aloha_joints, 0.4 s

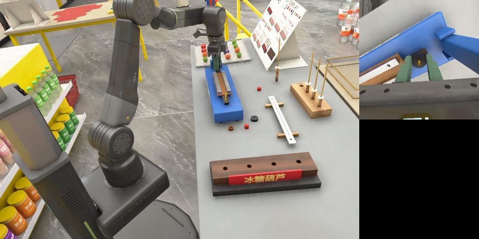R joints -6 39 63 3 75 -108, 646 2 96, 3 5 -100, 92 39 5, 27. Torso joints 328. Base. Camera -206 -726 664, 50 63 -60, 70 -70 -15
[-0.097, 0.689, 1.108, 0.045, 1.308, -1.885, 0.24, 0.328, 0.000, 0.000, 0.000]

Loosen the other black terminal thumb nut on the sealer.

[-0.098, 0.678, 1.127, 0.044, 1.279, -2.728, 0.00, 0.328, 0.000, 0.000, 0.000]
